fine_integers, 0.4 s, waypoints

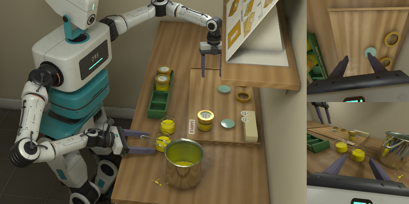R 437 -71 46, 67 65 -34, 70 -72 0, 92. L 503 466 90, 8 -14 -99, 87 49 0, 77. Base. Camera 1087 -1220 1290, -38 69 -61, 88 47 -1
43718,-7125,4597,-21072,-8553,-14719,9200,50252,46571,9022,15182,25826,-1214,7651,0,0,0

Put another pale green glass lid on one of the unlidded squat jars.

43719,-7116,4559,-21063,-8555,-14715,9200,57077,47995,7852,12517,26702,-1318,7651,-1,1,-2
